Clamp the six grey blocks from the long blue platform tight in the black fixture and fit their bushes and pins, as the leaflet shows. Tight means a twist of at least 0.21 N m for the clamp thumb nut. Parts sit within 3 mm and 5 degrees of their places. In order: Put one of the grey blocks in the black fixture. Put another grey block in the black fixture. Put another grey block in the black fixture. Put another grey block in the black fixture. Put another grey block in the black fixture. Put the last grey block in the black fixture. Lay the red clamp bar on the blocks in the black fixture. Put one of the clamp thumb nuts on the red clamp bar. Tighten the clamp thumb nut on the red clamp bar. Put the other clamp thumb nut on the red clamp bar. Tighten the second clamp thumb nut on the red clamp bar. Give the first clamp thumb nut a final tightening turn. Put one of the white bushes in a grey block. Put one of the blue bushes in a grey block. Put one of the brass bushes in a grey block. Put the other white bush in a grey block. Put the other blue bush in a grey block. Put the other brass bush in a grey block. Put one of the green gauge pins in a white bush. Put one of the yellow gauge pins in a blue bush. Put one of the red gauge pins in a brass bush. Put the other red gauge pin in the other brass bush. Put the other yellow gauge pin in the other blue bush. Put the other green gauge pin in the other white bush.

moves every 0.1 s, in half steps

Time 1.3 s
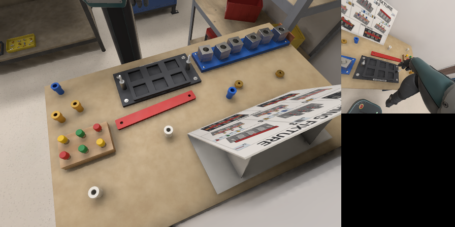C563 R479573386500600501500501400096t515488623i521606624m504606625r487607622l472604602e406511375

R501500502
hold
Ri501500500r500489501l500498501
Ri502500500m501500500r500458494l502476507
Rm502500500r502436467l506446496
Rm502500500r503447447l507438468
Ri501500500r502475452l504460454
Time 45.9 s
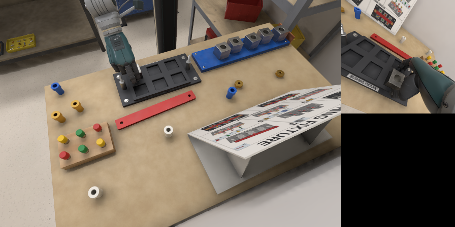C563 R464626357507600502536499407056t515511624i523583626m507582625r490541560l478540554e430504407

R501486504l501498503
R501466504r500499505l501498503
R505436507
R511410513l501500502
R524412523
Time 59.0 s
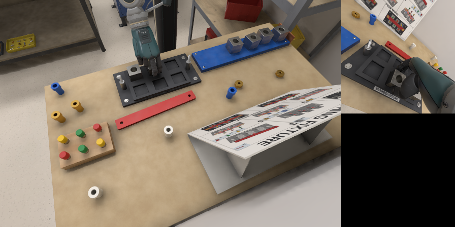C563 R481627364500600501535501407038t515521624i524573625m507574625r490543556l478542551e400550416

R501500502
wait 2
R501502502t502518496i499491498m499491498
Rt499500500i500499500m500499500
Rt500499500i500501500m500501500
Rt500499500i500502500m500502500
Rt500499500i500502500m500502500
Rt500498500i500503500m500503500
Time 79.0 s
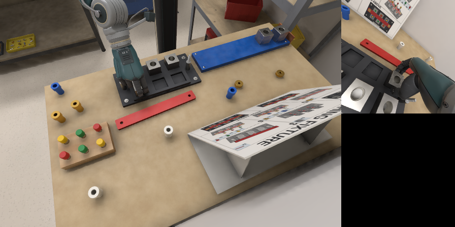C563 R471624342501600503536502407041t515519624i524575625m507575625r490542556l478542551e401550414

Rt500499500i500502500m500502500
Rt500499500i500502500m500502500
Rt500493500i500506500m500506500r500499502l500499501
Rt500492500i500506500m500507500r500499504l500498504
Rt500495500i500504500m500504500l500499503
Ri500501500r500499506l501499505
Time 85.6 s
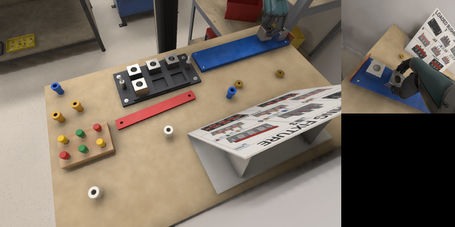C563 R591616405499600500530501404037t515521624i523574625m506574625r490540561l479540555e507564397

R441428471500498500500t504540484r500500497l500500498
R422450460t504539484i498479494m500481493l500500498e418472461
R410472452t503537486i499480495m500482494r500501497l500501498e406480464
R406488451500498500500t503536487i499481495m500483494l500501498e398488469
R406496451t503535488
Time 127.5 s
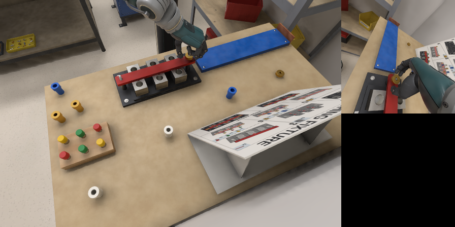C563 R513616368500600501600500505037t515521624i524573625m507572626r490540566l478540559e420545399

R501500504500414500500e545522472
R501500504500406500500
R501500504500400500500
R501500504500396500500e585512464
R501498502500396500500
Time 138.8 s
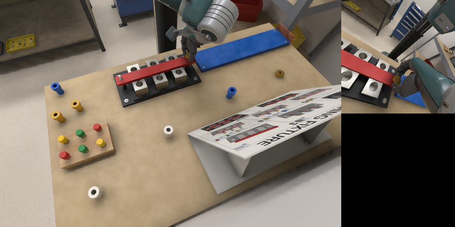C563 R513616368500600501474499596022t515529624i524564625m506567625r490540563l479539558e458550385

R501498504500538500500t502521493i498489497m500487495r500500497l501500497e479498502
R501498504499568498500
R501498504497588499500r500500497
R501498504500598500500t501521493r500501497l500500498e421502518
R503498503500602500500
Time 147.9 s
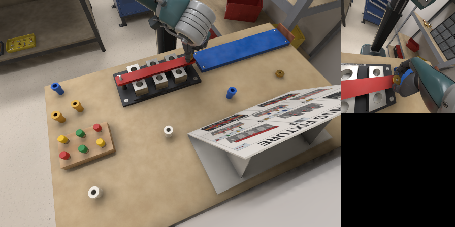C563 R513616368500600501532499595022t514529624i524565625m506567625r490540561l479540555e445550388

R501498504499604498500t504521493r500501497l500500498e412496528
R501500502499604498500
R501500502499602498500r500501498l500501498
R503500501499600498500
R503500501499598498500
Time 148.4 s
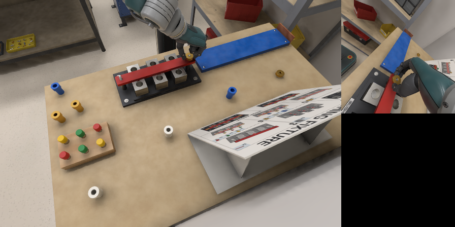C563 R513616368500600501593500537021t515529624i524565625m506566625r490541558l478541552e423548396

R501498502499584498500i498489497r500501499l500501499e468446523
R500498500500566500500
R500500500500558500500
R501500502500558500500r500501499e490490508
R501500502500558500500e487520505
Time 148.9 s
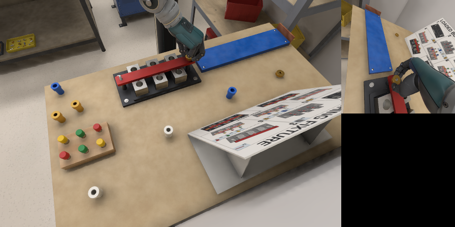C563 R513617368500600501594500465021t516529624i524565625m506566625r490542556l478542551e418538400

R501500502500560500500
R501500502500564500500
R503500501500572500500
R502500499500584500500t501520493r499501500
R502498499500592500500
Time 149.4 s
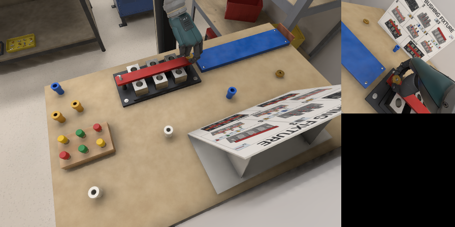C563 R513617368501600502553501415021t516529624i524565625m506566625r490542556l478542551e421544398

R502498499501598502500e573504461
R500500500501602502500
R500498500501604502500
R500498500501604502500e593512468
R498500501501604502500
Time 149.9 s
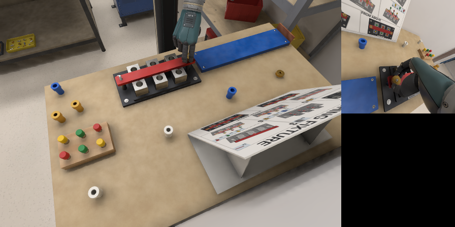C563 R514617368501600501463502407022t515528624i523564625m506565625r490543556l478542551e442547388

R499500503501604502500
R499500503503604501500
R499500503503596501500
R499498503503586501500
R499498503501560502500
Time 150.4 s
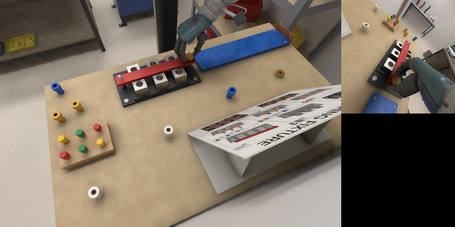C563 R513617368501600501407501464021t514527624i523563625m506565625r490543556l478542551e458555385

R499498503501526502500
hold
hold
Rt502516496i499494498m500494498e502490499
R499498503500500500500t500505499i500498499m500498499
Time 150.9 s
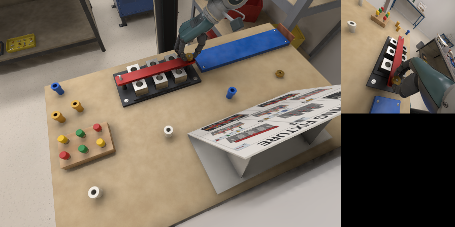C563 R513617368500600501402500483022t514527624i523563625m506565625r490543556l478542551e460553385

Rt500499500i500501500m500501500
Rt500499500i500502500m500502500
Rt500499500i500502500m500502500
Rt500499499i500503500m500503500
Rt501496499i500506500m500506500r500499502l500499501
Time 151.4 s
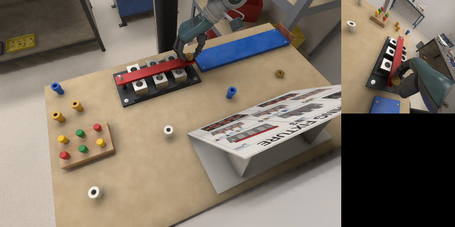C563 R513616368500600501401500483028t514523624i524566625m506567625r490543556l478542551e460553385

Ri500506500r500497503l501498503
Rt501497500i500505500r501497505l501498506
Rt501499501r500499506l500499503
R503500503500492500500r500500505l500500502e502488499
R503500503500464500500r500500502l500500502e489474500
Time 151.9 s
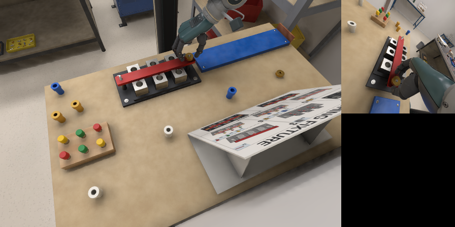C563 R513617368500600501402500482037t515520624i524572625m506572625r490540562l478540556e460552385

R501498502500436500500t500501500m501500500r500500502
R499498503500414500500i500501501r500500502
R500498504500402500500l500500501e441472508
R501498504499398498500l500500501
R501500504499398498500r500500501
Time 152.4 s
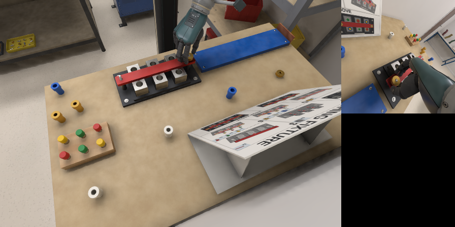C563 R513617368501600501445501417037t515521624i524573626m507572625r490540565l478540558e448545387

R501500504498398501500e413486525
R501498504498398501500
R501498504499398498500l501499501e410492540
R501498502499400498500
R501498502499406498500
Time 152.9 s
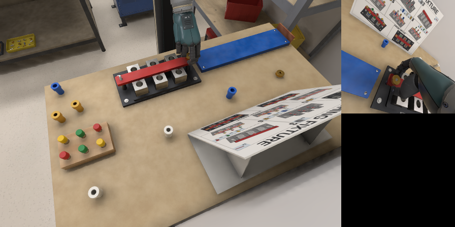C563 R513617368500600501527502404037t515521624i524573626m507572625r490540566l478539559e425542395

R499500503499412498500e452490532
R500500500499422498500
R500498500499434498500
R500498500500442500500
R500498500500444500500
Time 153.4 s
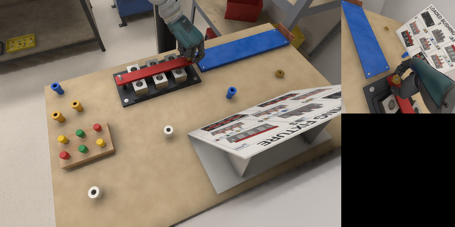C563 R513617368500600501588501452037t515521624i524573626m507572625r490540566l479539559e418538400

R502498499500444500500e497520499
R501498502500442500500
R499500503500442500500
R503498503499436498500
R504498505500424500500
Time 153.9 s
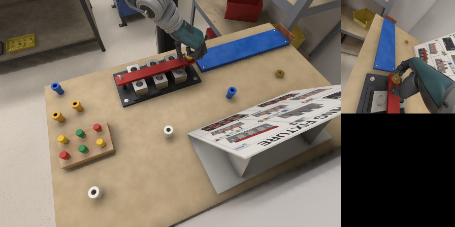C563 R513617368500600501600500505037t515521624i524573626m507572625r490540566l479539559e420544398

R501498504500414500500
R501500502500406500500e561520465
R501500502500400500500
R503498503500396500500
R501500504499396503500e591508469
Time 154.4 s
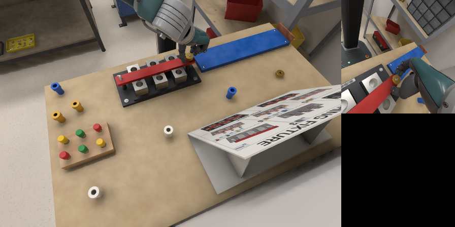C563 R513616368501600501560498580037t515521624i524573626m507572625r490540566l479539559e437550390

R501500502499396503500
R501498502499400503500e587492481
R501498502499410503500
R498498501496428501500
R499500503499460503500
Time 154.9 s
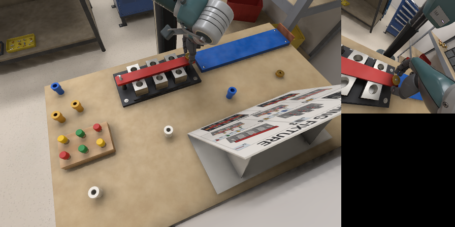C563 R514616368501600502485498599037t515521624i524573626m507572625r490540566l479539559e456550385

R499500503499486503500
R500500500
hold
hold
Rt500504500i500495499m500497500
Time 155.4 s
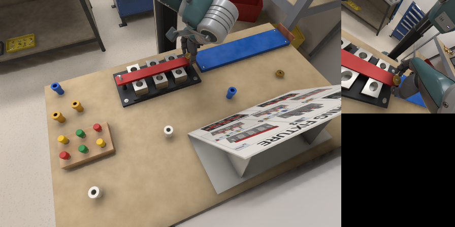C563 R513616368500600501474499596037t515521624i524573626m507572625r490540566l479539559e458550385

Rt500509500i500494499m500491500
Rt500510500i500494500m500490500
Rt500504500i500496500m500496500
Rt500499500i500496501m500501500
Rt500502499i500499500m499497499
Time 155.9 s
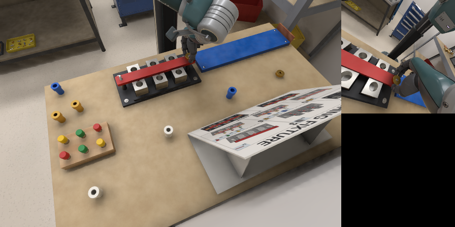C563 R513616368500600501474499596026t515526625i524566626m507568626r490540566l479539559e458550385

Rt501512497i499496499m499493498r500500498l500500499
Rt502520494i499492497m499489496r500500497l500500497
R501500504500510500500t502520494i499491497m500489496l501500497
R501498504500540500500m500488496r500500497e475500503
R501498504500568500500t501519494r500500497l501501498
R501498504498588501500t501520494l501501498
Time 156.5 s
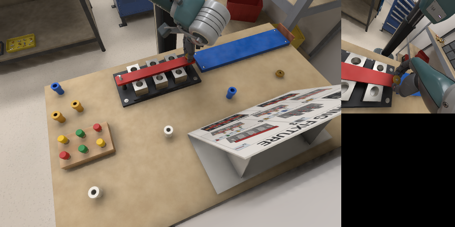C563 R513616368500600501493499600022t516529624i524565625m507567626r490540563l479539556e452550386

R501500504499598498500t501521493i498491497m499488495r500500497l500500498
R501498502499602498500t501522493r500500497l500500498e414494523
R501498502500602500500l500500498
R503500501500602500500m500487495r500501497l500501498e414486534
R503500501499602498500
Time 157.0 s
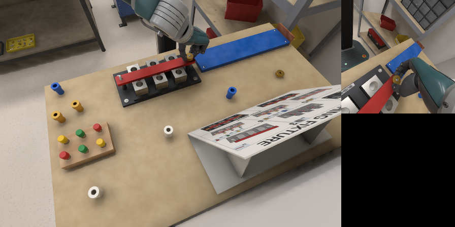C563 R513617368500600501581500559021t515529624i523565625m506566625r490540558l479540553e430549393

R502498499499600498500
R502498499499592498500r500501499l500501499e453464529
R502500499499578498500
R502500499498566501500
R500498500498558501500r499501499
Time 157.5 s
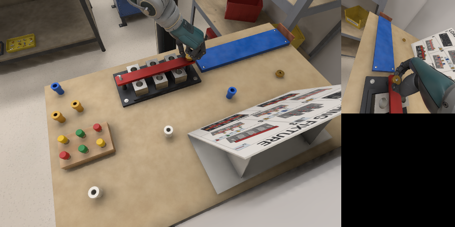C563 R514617369500600501599500483022t516529624i523565625m507566625r490541557l478541551e419540399

R500500500500556500500e492486507
R500500500500558500500e490518506
R500500500500560500500
R500500500500564500500
R502500499500574500500
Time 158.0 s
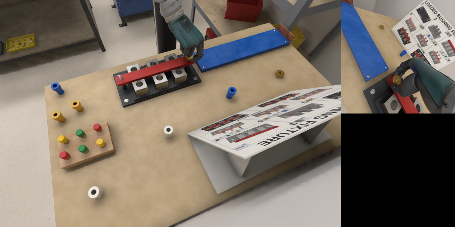C563 R514617368501600502576501434022t516529624i523565625m507566625r490542556l478542551e418542400

R502500499500586500500
R501498497500594500500
R501500497501600502500e570508460
R499500498501602502500
R500500500499604503500e592506462
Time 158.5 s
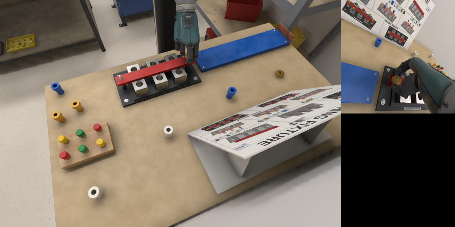C563 R514617368501600502499502400022t516528624i523564625m507565625r490542556l478542551e433546391

R500498500501604502500
R500498500501604502500t500523492i499493498m499489496r500501500e585518475
R498500501501604502500
R499500503501604502500
R499500503503596501500
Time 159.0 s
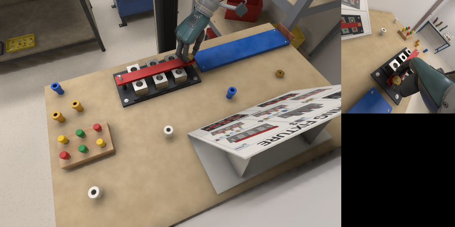C563 R514617368501600500417501444022t514528624i523564625m506566625r490543556l478542551e454552386

R499500503503584501500
R499498503503556501500
R499498503503524501500
hold
hold
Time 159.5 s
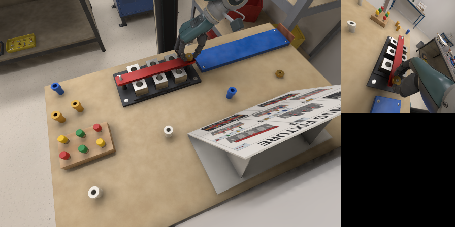C563 R514617368500600501401500483022t513528624i523563625m506566625r490543556l478542551e460554385

R501498502500500500500t504524492m500488495
hold
hold
hold
Rt503518495i499495499m499491497
Rt501506499i500498500m500497499
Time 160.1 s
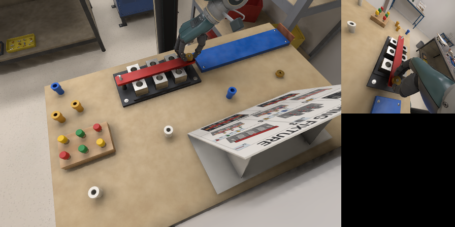C563 R514617368500600500401500483022t513528624i523564625m506566626r490543556l478542551e460554385

Rt500499500i500501500m500501500
Rt500499500i500501500
R501500504t500499500i500502500m500502500
Rt500499500i500503500m500502500
Rt501495500i500506500m500506500r500499501l500499501
Rt502494499i500506500r500498504l500499504
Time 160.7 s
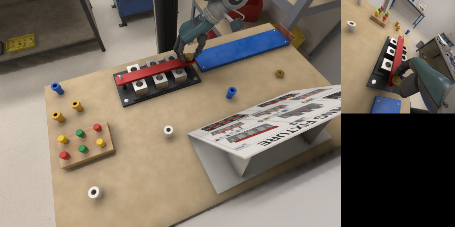C563 R513617368500600501401500483028t513525625i523566625m506569626r490543556l478542551e460554385

Rt502496500i500505501r500499503l500499503
Rr500499507l501499506
R501496504i500502500l501499504
R501478504l501499504e504470499
R505458502500498500500r500500502
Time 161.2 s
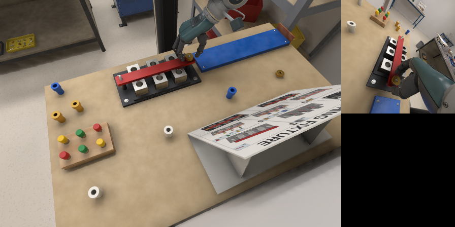C563 R513615368500600501401500483038t515520625i523573625m507573626r490541564l479539558e460552385

R530444501500484500500r500500502
R558444501500466500500l500500501e548420503
R584458499498452501500e567422506
R596476499498446501500e568460508
R600490497500440500500
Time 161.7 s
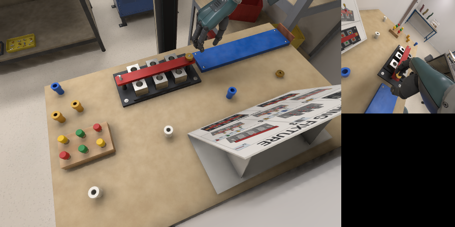C563 R530604367500600501412500452038t515520625i523573625m507573626r490541566l478539560e473537386

R597496496500436500500
R594500498500436500500
R592500498500436500500
R589500497497436499500e536494509
R587500498499434498500e529496508
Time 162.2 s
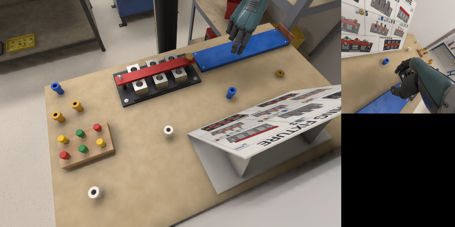C563 R555604366499600501454501411038t515520625i523573625m507573626r490541566l478539560e487535389

R585498497499434498500e524502506
R585498497499436498500e524506506
R587500498499436498500e526508507
R587500498499436498500
R589504497499434498500
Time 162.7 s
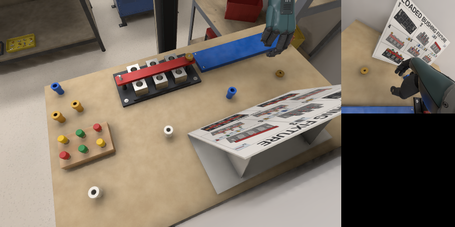C563 R579604365498600501513502401038t515520625i523573625m506573626r490541566l478539560e494536391

R589514497499434498500
R585536497499436498500
R577556498499438498500e537554511
R555576498499444498500e530558510
R534584499499452498500
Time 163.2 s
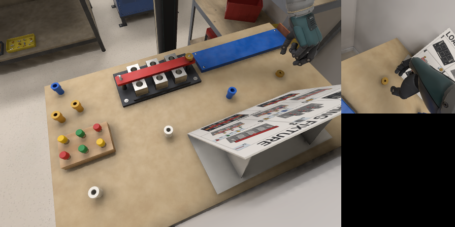C563 R600615364498600501566502425038t515520625i523573625m506573626r490541566l478539560e503547394

R515572500501464497500
R503550501501478497500
R498526501499490498500
hold
hold
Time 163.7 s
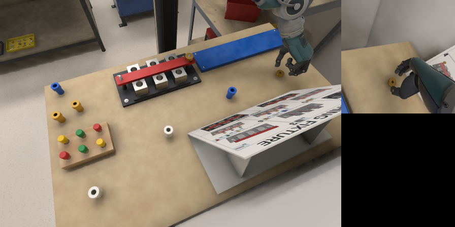C563 R602626363499600500579501438038t515520625i523573625m506573626r490541566l478539560e504556394

hold
R499500503
hold
R497500503
hold
R499500503
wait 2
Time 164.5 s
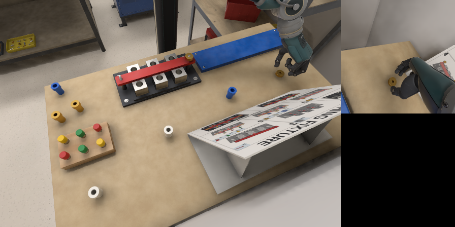C563 R601627363499600500579501438038t515520625i523573625m506573626r490541566l478539560e504556394

R499510503
R497522503
R497530503
R499530503
R501518504
